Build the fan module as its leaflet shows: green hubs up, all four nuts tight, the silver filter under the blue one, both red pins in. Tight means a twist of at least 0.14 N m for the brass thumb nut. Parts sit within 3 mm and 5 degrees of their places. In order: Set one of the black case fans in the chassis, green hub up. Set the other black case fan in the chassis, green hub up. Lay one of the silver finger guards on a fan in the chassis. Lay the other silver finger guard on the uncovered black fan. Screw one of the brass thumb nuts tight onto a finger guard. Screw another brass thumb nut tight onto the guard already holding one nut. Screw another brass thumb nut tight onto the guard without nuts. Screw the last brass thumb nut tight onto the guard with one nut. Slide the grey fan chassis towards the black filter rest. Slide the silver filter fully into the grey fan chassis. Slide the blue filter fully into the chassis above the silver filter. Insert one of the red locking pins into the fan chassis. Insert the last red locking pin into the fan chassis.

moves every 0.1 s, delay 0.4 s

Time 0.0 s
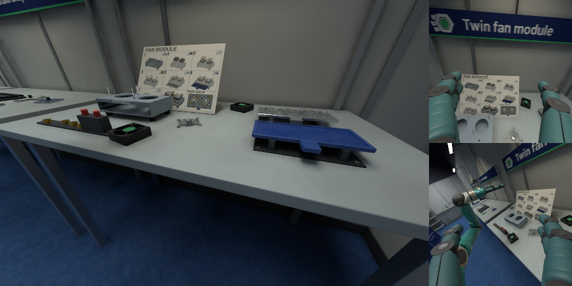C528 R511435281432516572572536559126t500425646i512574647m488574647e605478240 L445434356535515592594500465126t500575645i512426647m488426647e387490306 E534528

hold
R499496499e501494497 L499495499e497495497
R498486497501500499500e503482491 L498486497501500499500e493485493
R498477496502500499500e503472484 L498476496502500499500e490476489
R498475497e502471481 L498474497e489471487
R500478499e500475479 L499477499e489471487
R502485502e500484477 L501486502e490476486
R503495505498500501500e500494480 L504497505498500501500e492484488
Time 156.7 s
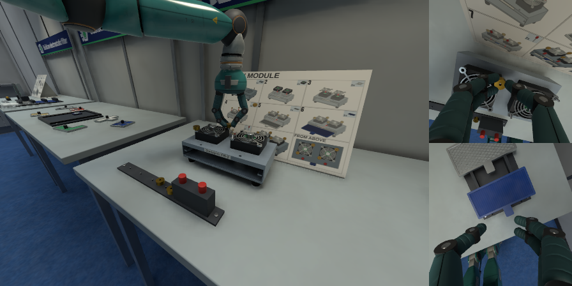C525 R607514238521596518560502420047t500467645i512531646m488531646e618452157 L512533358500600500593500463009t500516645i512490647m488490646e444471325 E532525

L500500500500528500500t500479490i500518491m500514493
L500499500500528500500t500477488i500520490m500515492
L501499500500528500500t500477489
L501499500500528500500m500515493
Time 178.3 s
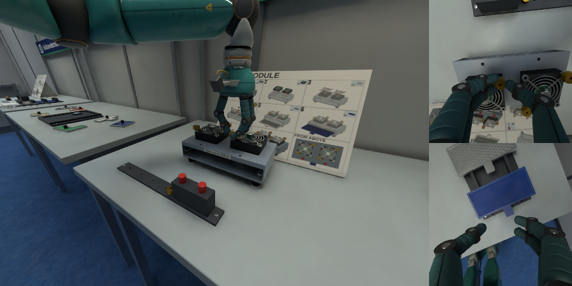C525 R607514238521596518560502420047t500467645i512531646m488531646e618452157 L512533336500600500431500572011t500517645i512489646m488489647e439477325 E532525

L500500500500555500500t500492497
L500500500500555500500m500506498
L500500500501556500500
L500500500501555500500i500506498
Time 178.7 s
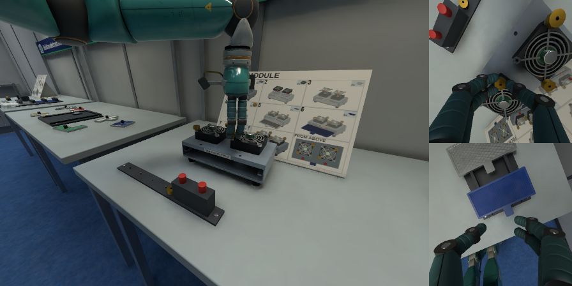C525 R607514238521596518560502420047t500467645i512531646m488531646e618452157 L512533336500600500506500600010t500517645i512489646m488489646e438477325 E532525

L500500500500555500500
L500500500500555501500
L500500500500555501500
L500500500500555500500
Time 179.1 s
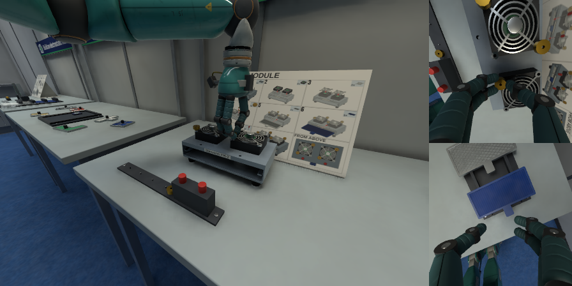C525 R607514238521596518560502420047t500467645i512531646m488531646e618452157 L512533336500600500578500562010t500517645i512489646m488489646e438476325 E532525

L500500500500556500500
L500500500500556500500
L500500500500555500500
L500500500500555500500
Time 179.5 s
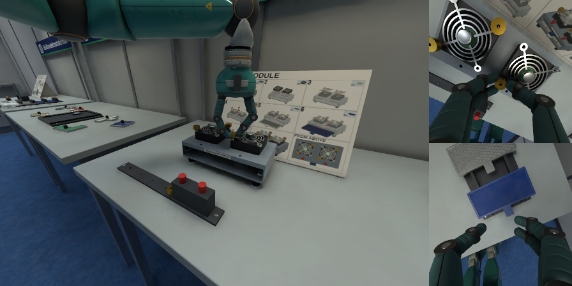C525 R607514238521596518560502420047t500467645i512531646m488531646e618452157 L512533336500600500599500485010t500517645i512489646m488490646e438475325 E532525

L500500500501555501500
L500500500501555501500
L500500500500555500500
L500500500499555500500t500491497i500507497m500507497
